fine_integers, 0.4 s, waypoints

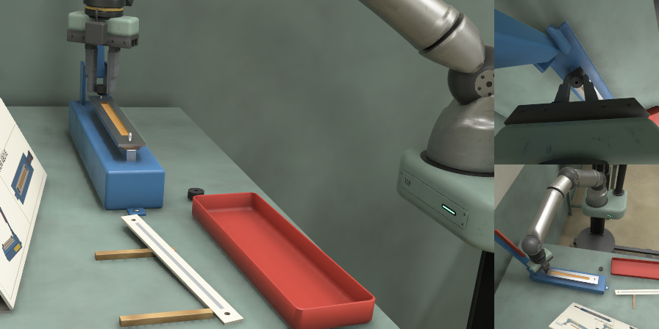R 691 -165 111, 0 0 -100, -87 49 0, 24. Camera 916 1164 422, -34 -89 -31, -94 33 9
69089,-16539,11060,-15822,27136,80,2373

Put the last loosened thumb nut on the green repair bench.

68981,-16556,12350,-15988,27050,14,50
